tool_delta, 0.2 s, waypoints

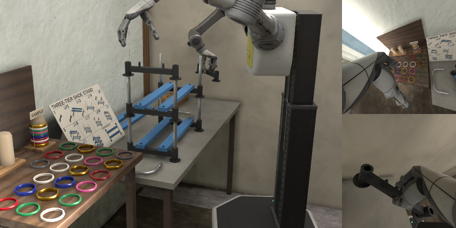R 233 576 2654, -2 100 0, 92 2 40, 16, tips 15 29 134, 27 61 136, 6 62 134, -11 47 60. L -113 228 1587, 14 99 3, 96 -14 24, 104, tips 9 10 133, 25 -112 135, 6 -113 135, -11 -113 131. Base. Camera 809, 0 31 95, 100 0 0

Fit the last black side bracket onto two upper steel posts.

R482478479500499519485t502527491i496488494m500491496r500499500 L500500500500500500500
